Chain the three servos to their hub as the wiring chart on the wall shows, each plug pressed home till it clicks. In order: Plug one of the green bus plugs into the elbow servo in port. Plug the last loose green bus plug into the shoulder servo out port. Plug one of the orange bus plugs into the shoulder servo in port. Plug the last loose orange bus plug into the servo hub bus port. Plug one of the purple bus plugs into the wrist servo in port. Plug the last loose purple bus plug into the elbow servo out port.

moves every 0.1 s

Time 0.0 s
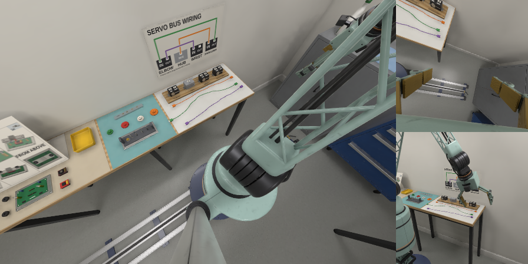C565 R643614398503591541575471559176e585446313 E470564

hold
R500498500
R500494500e500494500
R500489500e501488501
R500484500e501483501
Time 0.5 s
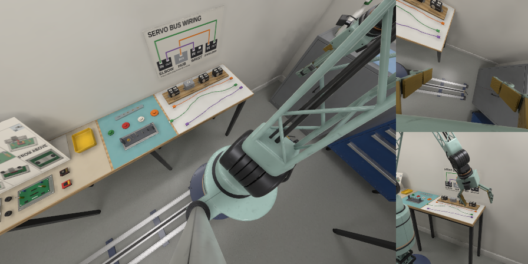C565 R643614398503591541575471559176e585447313 E470564

R500480500e500480500
R500474500e498477498
R500473500e497477498
R500475500e498478498
R500480500e500480500
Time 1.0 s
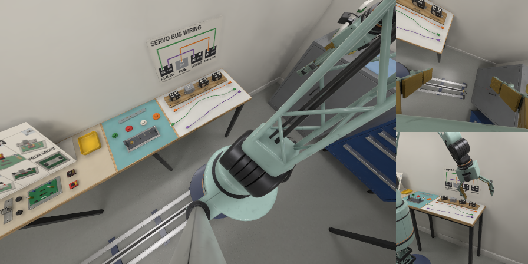C565 R643612398503591541575471559176e584446312 E470564

R500481500e501480501
R500479500e501479500
R500478500e500478500
R500478500e500479500
R500480500e501480501
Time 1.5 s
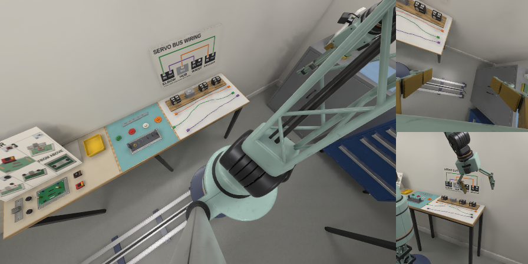C565 R643612398502591541575471559176e584446312 E470564

R500480500e501479501
R500478500e500478500
R500478500e500478500
R500478500e500479500
R500480501e500479500
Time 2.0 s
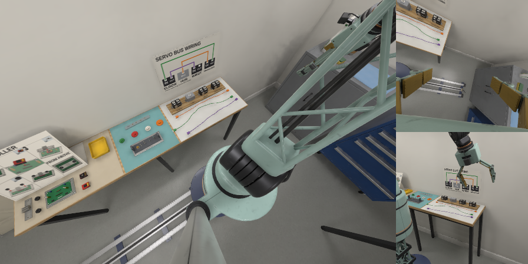C565 R643612398503591541575471559176e584446312 E470564

R500480500e501480501
R500479500e501479500
R500480500e501479501
R500484500e503481503
R500490500e504486503
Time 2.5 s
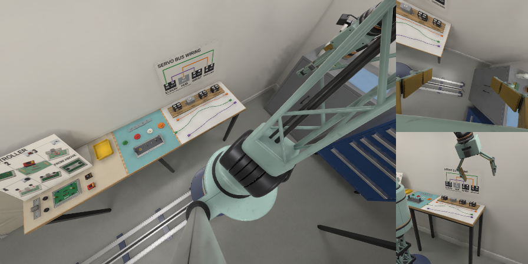C565 R643613398503591541575471559176e585447312 E470564

hold
R500499500
hold
hold
hold
hold
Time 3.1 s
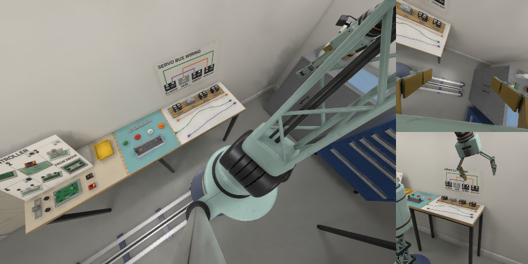C565 R643614398502591541575471559176e585446313 E470564

B500495500
B500484500
B501471500
B502459500
B501450500
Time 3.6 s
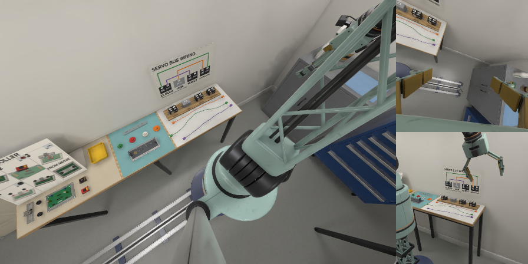C565 R643614398503591542575470559176e583446311 E470564

B501444501
B502441500
B502441500
B501445500
B501451500
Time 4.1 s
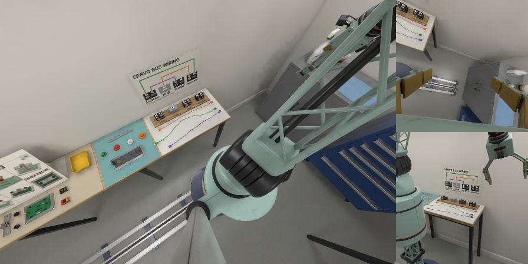C565 R643614398502591541575471560176e582446312 E470564

B501460501
B501471501
B500484500
hold
hold
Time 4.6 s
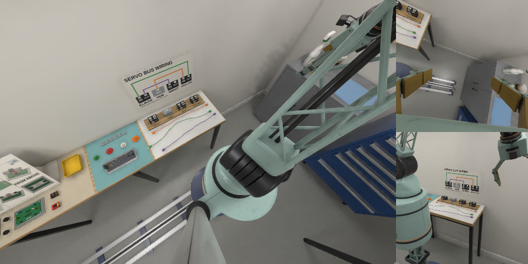C565 R643614398502591541575471560176e585446313 E470564

hold
hold
hold
hold
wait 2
E506497
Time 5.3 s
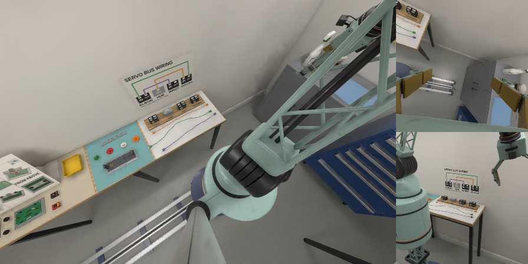C565 R643614398502591541575471559176e585446313 E470564

E525488
E546477
E555473
E542479
hold
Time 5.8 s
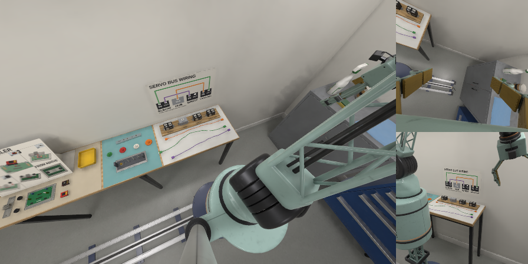C559 R673616364511591540585471544176e600448292 E481559

hold
hold
hold
hold
hold
R491503509500498501500
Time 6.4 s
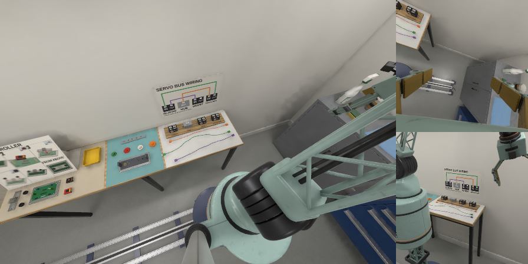C558 R677616359512591540586471541176e601448289 E483558

R480507518499496501500
R470512527499493502500
R462514532499491503500
R455515535499490503500
R449516538500489504500
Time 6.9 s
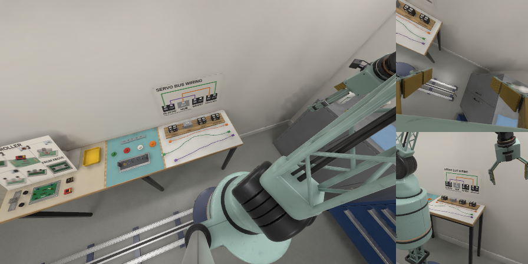C558 R658623375503592538580475554176e600450298 E483558

R446517536500488505500
R446518533500488506500
R443517531501487507500
R442517529501487507500
R442518526501487507500
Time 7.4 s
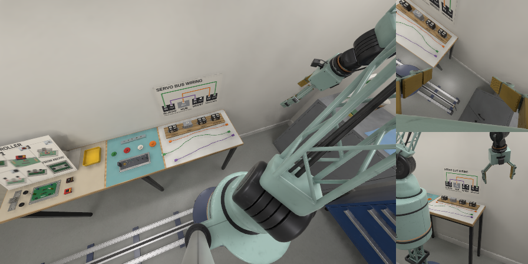C558 R628633392486593535568483571176e597454314 E483558

R441518524501488507494
R440518521501488508500
R439518518501488508484
R439519516501488508500
R437519514501488508488
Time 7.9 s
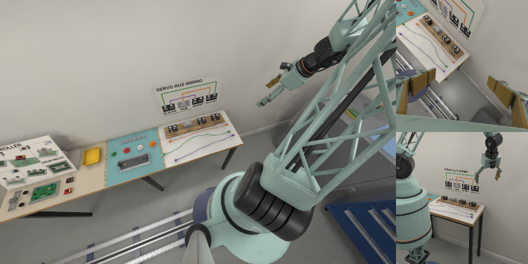C558 R596643403470591529552490585157e593461331 E483558

R437518510501488508500
R437519508500488508488
R437520505500488508500
R437520503500488508488
R437520499500489509500
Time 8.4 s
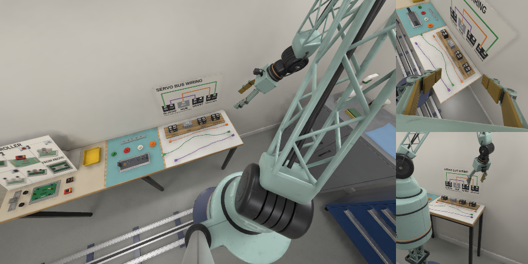C558 R561654406454587519533496594129e584469349 E483558

R437520497500489509488
R437521494499489508500
R437521492499490508487
R438521489499490508500
R440522486499490508486
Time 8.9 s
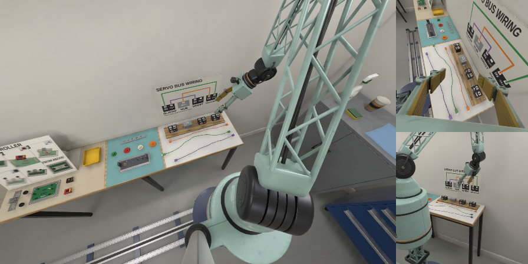C558 R528665403442581507514502599104e571481367 E483558

R440523483499490508500
R440523481499491508485
R442522478498491508500
R443523476498491508484
R444525473498491508500
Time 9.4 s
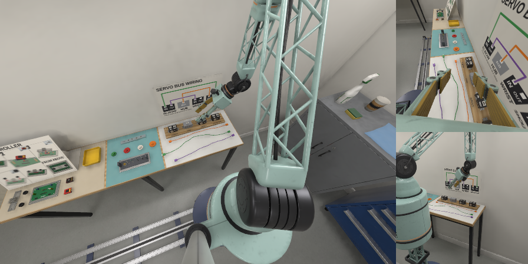C558 R496678391433574493496506600071e554496384 E483558

R446525471499492508482
R448525469499493508500
R450526467499493507482
R452527465499493507500
R453529463499493507500
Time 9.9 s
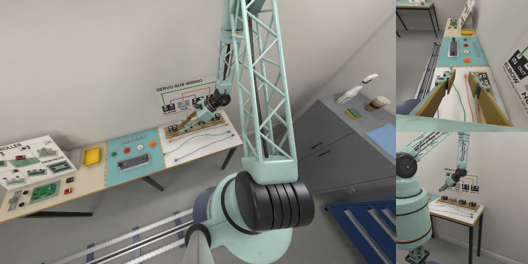C558 R469692374427566481481507598044e532516397 E483558

R455530461499494507500
R457531460500495507500
R460533460501495507500
R464535462502496507500
R469535466503497505500
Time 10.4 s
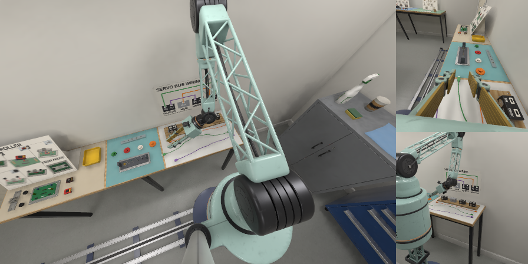C558 R447710353423558474470503595044e506544406 E483558

R476533473503498504500
R484528482502499503500
R490521491501499502500
R496512497
hold
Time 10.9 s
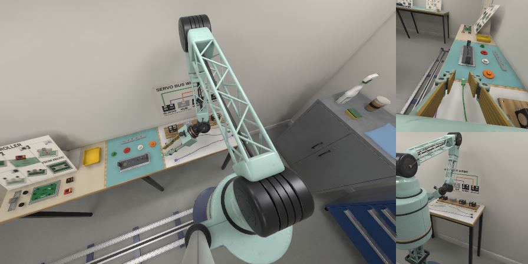C558 R440721346421556473467500594044e494563408 E483558

hold
hold
R496508503
R493516506500498500500
R492520505
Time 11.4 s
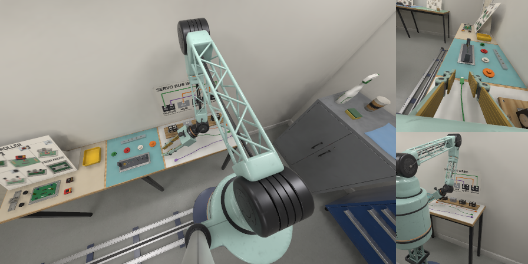C558 R438725348422555471466500594044e493566408 E483558

R493519503500498500489
R495516500
R496515500501499499500
R497512499
R497510499
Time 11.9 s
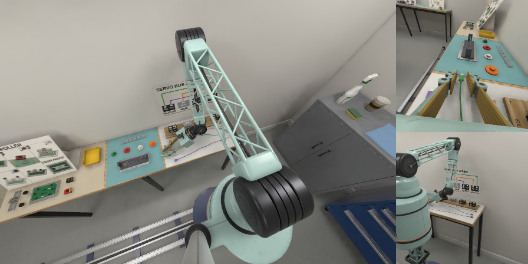C558 R435733348423556470464500593033e489574408 E483558

R499507500
hold
hold
R500500500500500500467
hold
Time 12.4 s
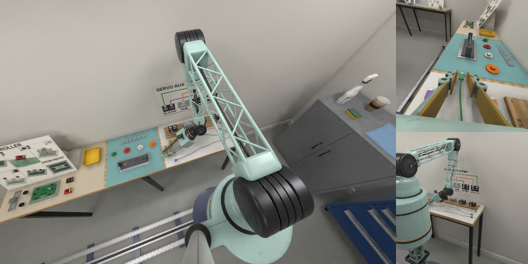C558 R435735348423556470464500593032e488575408 E483558

hold
hold
hold
hold
R500497500
R502487501
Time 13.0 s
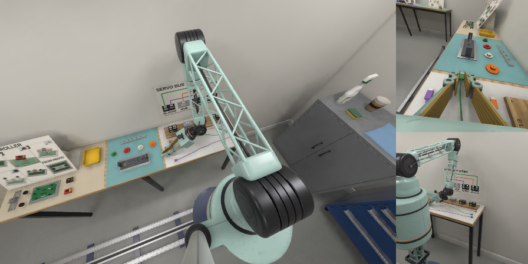C558 R435734348423556470464500593014e489575408 E483558

R505477502
R506474502
R505477501
R502487501
hold
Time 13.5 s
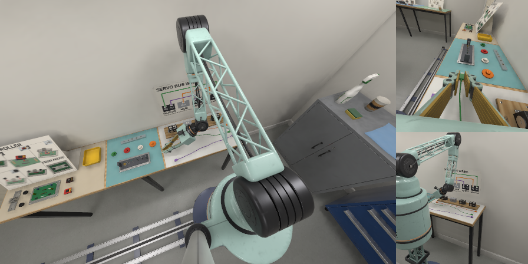C558 R438723349423556470464500593014e492563407 E483558

hold
hold
hold
R500492505503497498500
R501483510506493497500
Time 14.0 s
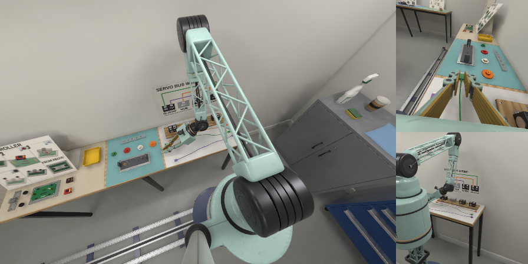C558 R438722350423556470463498593014e492561406 E483558

R500480513508487494500
R498483514511483491500
R497485515513480489500
R498484516516480487500
R498485517518480486500
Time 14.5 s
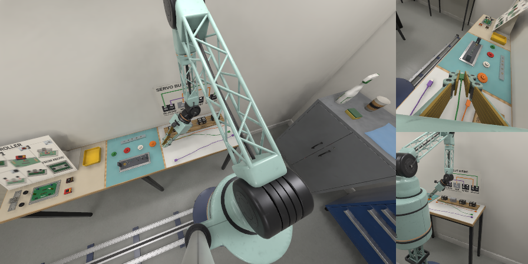C558 R437713357442573463436488576014e484534394 E483558

R497486517518480486500
R497487517519480485500
R498489517520481485500
R498490517521482486500
R498491517521482486500
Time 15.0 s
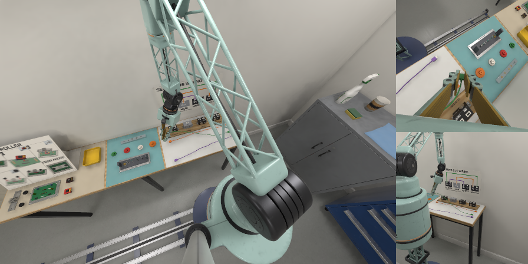C558 R437707366473593476411486544014e468511373 E483558

R499492517521482487500
R500493517522483488500
R501496515519487490500
R501498511514491492500
R502500508511492494500
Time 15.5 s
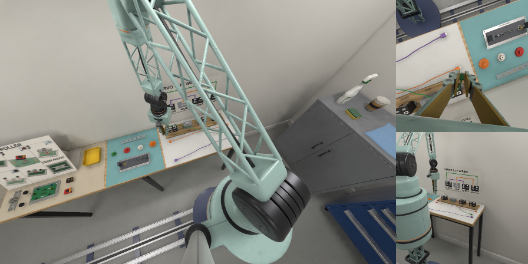C558 R437703375493600502401493515014e456503357 E483558

R501500507511492495500
R502500511514490495500
R505503515518486494500
R503503523523484495500
R507507522524483497500
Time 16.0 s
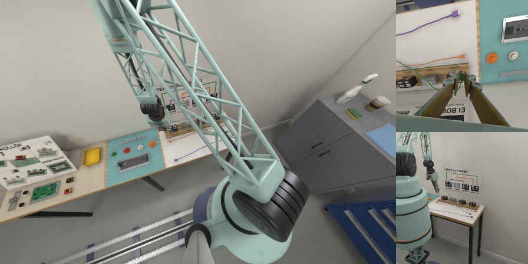C558 R439704382499596527400501492014e448505352 E483558

R506509522523484500500
R506511520520486503500
R504513516515489505500
R501515514510493505500
R500513510505497504500
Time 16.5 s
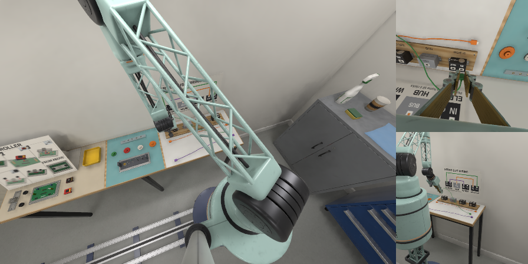C558 R441710392485584552405502470014e442522360 E483558

R501507505502499502500
hold
hold
hold
R500503503
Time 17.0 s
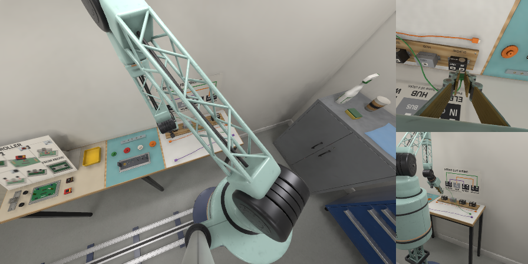C558 R441711393483583554405501469014e442525362 E483558

R500506507
R500509508
R500508505
R500507502
R500506501
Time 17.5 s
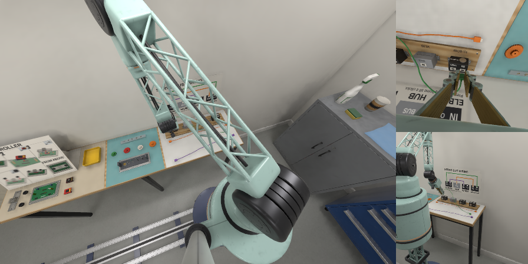C558 R441715396484583553405501469014e442529365 E483558

R500506500
R500506500
R500505500
R500504500
R500503500
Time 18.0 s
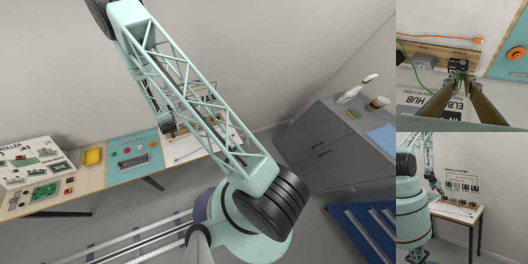C558 R441718396483583554405501469014e441532366 E483558

R500504500
R500506500
R500507500
R500509500
R500508500
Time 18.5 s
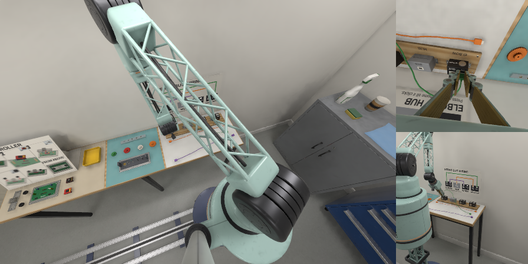C558 R441720396483582554405501469015e440534367 E483558

hold
hold
R500503501
R500501501
R500500500
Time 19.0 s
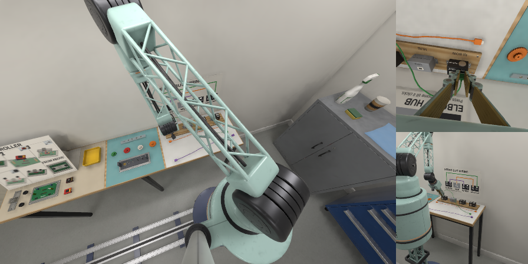C558 R441720396483583554405501469014e441534366 E483558

R500500500
hold
hold
R500499500500500500514
R500499500500500500512
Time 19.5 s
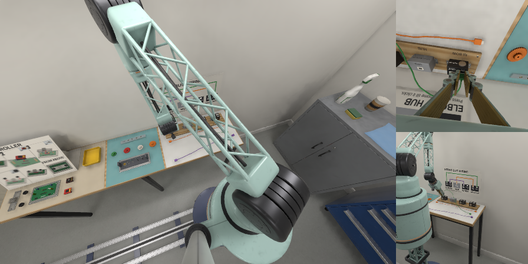C558 R441720396483583554405501469015e441534366 E483558

hold
R500500500
hold
hold
R501496497
R502488493
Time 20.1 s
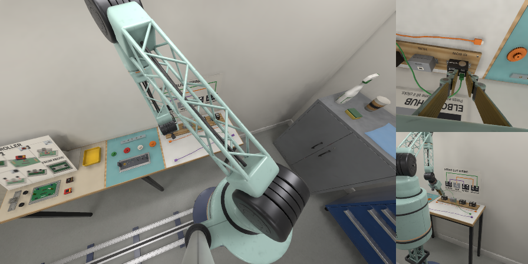C558 R442719396483583554405501469027e441533366 E483558

R504480489500498499500
R505475487500497497500
R508475490502494493500
R512476492505490487500
R517479495507487481500
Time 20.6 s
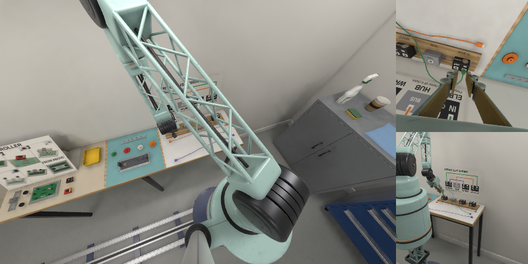C558 R445707390486582555409511460027e442521359 E483558

R522482496507486478500
R527485497506486476517
R532488498505486474500
R535491498504487473500
R538493499503489473500
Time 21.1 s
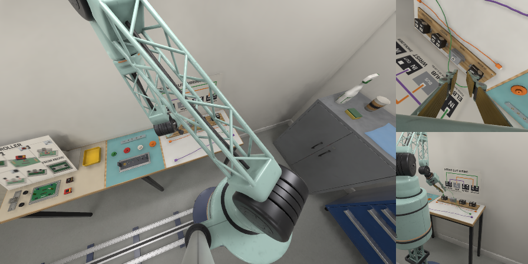C558 R460699388504580561437549440037e440516353 E483558

R542494499501490472500
R545496499499491471500
R548499500497492471500
R549501501495493471500
R550503501493495471500
